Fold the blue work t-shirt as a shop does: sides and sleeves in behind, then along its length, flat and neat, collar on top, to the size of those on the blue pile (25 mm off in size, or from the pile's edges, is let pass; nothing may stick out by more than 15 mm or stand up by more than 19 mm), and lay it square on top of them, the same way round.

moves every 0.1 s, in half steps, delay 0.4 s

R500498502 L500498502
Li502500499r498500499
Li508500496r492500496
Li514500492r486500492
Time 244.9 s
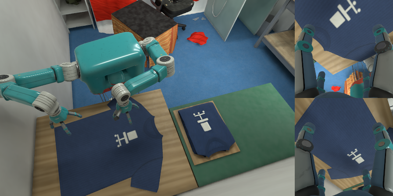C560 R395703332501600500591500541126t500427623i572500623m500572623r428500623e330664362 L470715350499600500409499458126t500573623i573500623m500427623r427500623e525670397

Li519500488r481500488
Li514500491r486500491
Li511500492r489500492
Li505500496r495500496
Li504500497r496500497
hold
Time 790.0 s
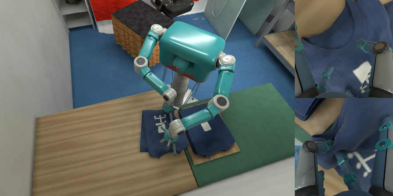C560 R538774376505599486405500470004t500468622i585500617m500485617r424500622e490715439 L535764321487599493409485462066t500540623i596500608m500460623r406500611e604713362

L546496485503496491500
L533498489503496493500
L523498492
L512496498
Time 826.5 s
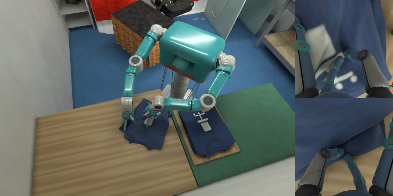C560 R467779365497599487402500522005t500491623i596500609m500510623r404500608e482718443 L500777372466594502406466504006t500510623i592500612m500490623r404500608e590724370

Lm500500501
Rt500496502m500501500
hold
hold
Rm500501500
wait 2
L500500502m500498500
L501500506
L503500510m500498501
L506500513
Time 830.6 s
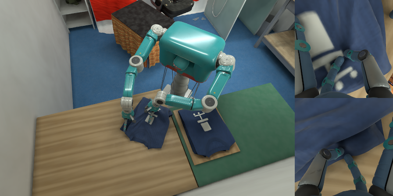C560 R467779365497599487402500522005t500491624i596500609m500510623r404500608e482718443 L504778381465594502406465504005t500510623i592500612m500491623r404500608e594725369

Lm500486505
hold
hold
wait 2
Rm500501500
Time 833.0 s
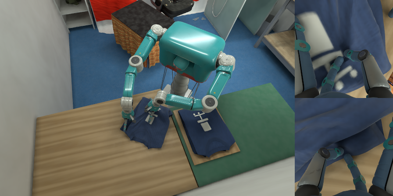C560 R467779365497599487402500522005t500490623i596500609m500509624r404500608e482718443 L504777382465594501406465504006t500510623i592500612m500490624r404500608e594725369

Rt500498502m500501500 L509504519
L511502519t500498499i504500497m500501500r500500501
L509502519t500494497i503500498m500509496r502500502
R498504502t500498501 L509504517t500491495i499500500m500514492r505500504
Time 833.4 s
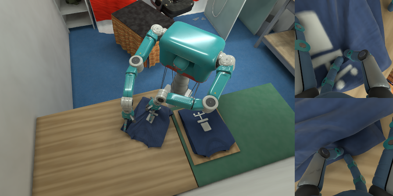C560 R467779365497599487402500522006t500490623i596500609m500509623r404500608e482718443 L506777384465594501406465504007t500510623i592500612m500489623r404500608e595725368

L507500517i496500503r505500504
L506498515500502500500t500496498i495500504m500506496r505500504
L506498513i494500504m500505497r505500504
L506500511t500497499i494500504m500504498r505500504
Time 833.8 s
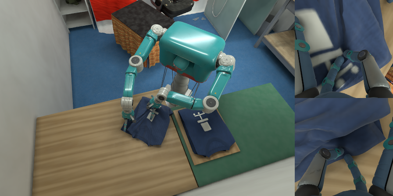C560 R467779365497599487402500522005t500491623i596500609m500510623r404500608e482718443 L507777388466594501406466504001t500508622i593500612m500493622r404500609e595726368

Rm500499500 L503500508i494500504r506500504
L501500506t500497499i494500503m500503499r506500504
Lt500498499i496500502m500502499r506500504
Lt500499499i499500501m500500501r504500502
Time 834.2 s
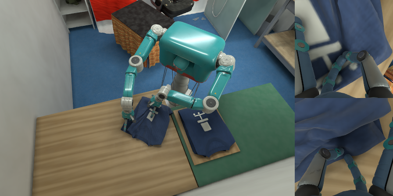C560 R467779365497599487402500522006t500491623i596500609m500510623r404500608e482718443 L509778391466594502406466505000t500506621i588500615m500496620r410500613e596726368

Lt500499500i502500499m500499501r501500500
Lt500500501i503500498m500498501r496500498
Li505500497m500498501r494500496
R500502502t500493501m500505500 Lt500501500i505500496m500497501r494500496
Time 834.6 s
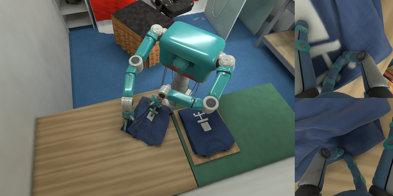C560 R467779365497599487402500522005t500490623i596500609m500509623r404500608e482718443 L509778392466594502406466505000t500506622i582500619m500496620r416500618e596726368

R500498502t500483500m500515499 L502496502t500507501i506500496m500491503r497500497
R498494502t500473499m500526498 L502490502t500516501i506500495m500481503r492500494
R500482502t500473499m500525499 L504480501t500521501i508500493m500476503r492500494
R501470504t500481498m500512500 L506472499i506500495m500477502
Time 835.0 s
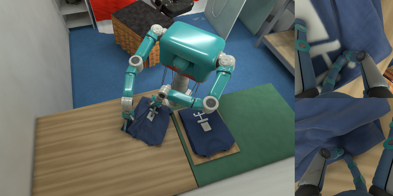C560 R467779365497599487402500522005t500490623i596500609m500509623r404500608e482718443 L509778392466594502406466505000t500507623i587500616m500496621r413500616e596726368

R501462506t500496500m500501501 L510466499500498500500i506500495m500481500
R499460508502500498500t500507501 L512462500m500490500r497500497
R499462508t500509502m500497501 L514462498500500498500m500498500r497500497
R500464512502498500500t500507501 L518464495499502494500r497500497
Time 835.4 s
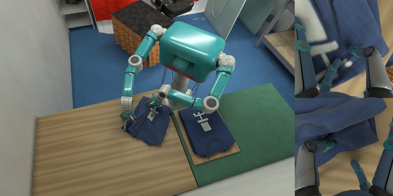C560 R467777365497599487402500522054t500464622i596500609m500532622r404500608e481717444 L510775392466594502406466505031t500524624i591500613m500480623r409500613e596725368

R503468518504496499500 L521468493499504492500m500503500r498500498
R505472521504496499500 L523472491499506490500
R512474525504496499500 L526474486499506490500m500501500
R515474530504496499500 L530474483499506490500r498500498
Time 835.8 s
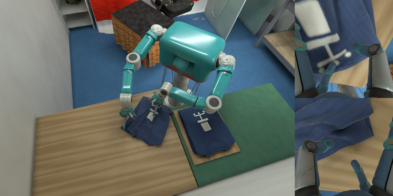C560 R467769367498599488402501522049t500468623i596500609m500531623r404500608e478713445 L512768392467594502406467505048t500529624i596500609m500468623r407500612e597721366

R517474534504496499500 L534476481499506490500r498500498
R520476537504496499500 L536476481498506488500r498500498
R525478543504496499500 L537478476498506488500
R527480546504496499500 L541480474499506490500
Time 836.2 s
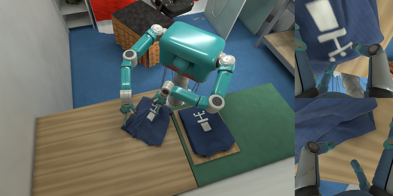C560 R468763372498600490402500518046t500470623i596500609m500530623r404500608e472710449 L518762389474596502404474509045t500529624i596500608m500470623r408500612e599717364

R532482550506496499500 L544482469499506490500
R534484553506496497500 L546484467499506490500
R535484557504496497500 L550486466499504490500
R537486561504496499500 L551486464498504488500
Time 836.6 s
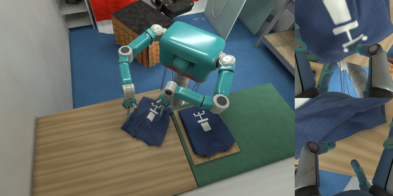C560 R473758380499600493401500515046t500470623i596500609m500530623r404500608e464707455 L526758384482598502403482514045t500529624i596500608m500470623r410500614e604713362

R542488564504494499500 L553488460498506488500
R542490564504496499500 L553490460499506490500
R539492561504496499500 L551494464499504492500
R536494553504496499500 L546494467497504492500
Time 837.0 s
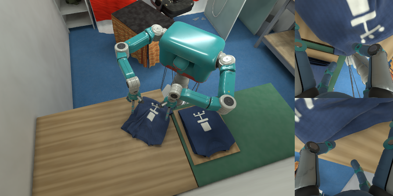C560 R481755394499600496401500511046t500470623i596500609m500530623r404500608e456705464 L538754375491600502402490518045t500529624i596500608m500470623r410500614e613709359

R529496544504498497500 L536496472499504494500
R521496535 L527496480499502494500
R516498524502498500500 L520496485
R510498515 L513496492500502498500
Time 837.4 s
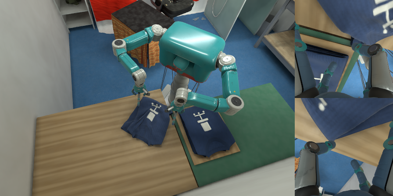C560 R490754407500600499400500508046t500470623i596500609m500530623r404500608e452704469 L549753367497600500403497522045t500529624i596500608m500470623r410500614e622707357

R505498507
hold
hold
B499500500
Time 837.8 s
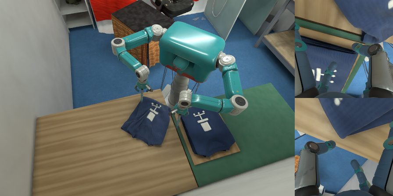C560 R493754412500600500400500507046t500470623i596500609m500530623r404500608e451704471 L554753363500600500403500523045t500529624i596500608m500470623r410500614e625707357

B493500498
B482500495
B469500491
B459500488
L503496504 B450500485
